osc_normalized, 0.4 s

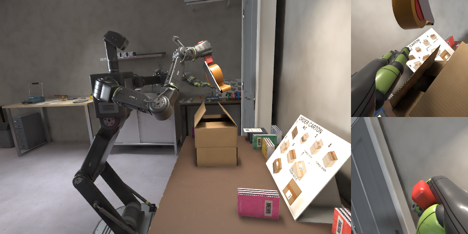R 561 4 599, 29 92 -26, 84 -12 53, 60, tips 15 -35 108, 21 41 65, 6 39 65, -9 34 63, -20 32 63. L 536 71 336, 16 -43 -89, -71 58 -41, 29, tips 55 -104 74, 27 -143 97, 4 -153 102, -18 -145 97, -40 -122 85. Base. Camera 452 -1225 528, -7 97 -23, 100 6 -7

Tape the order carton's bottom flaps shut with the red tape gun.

[0.150, -0.044, 0.200, 0.295, 0.214, -0.164, -0.31, 0.000, 0.000, 0.000, -0.012, 0.001, -0.011, -0.004, 0.006, -0.004, -0.003, -0.004, -0.011, 0.000, 0.000, 0.000, 0.037, -0.198, -0.144, 0.137, -0.248, -0.086, 0.38, 0.000, 0.000, 0.000, 0.000, 0.000, 0.000, 0.000, 0.000, 0.000, 0.000, 0.000, 0.000, 0.000, 0.000, 0.000, 0.000, 0.000, 0.000]
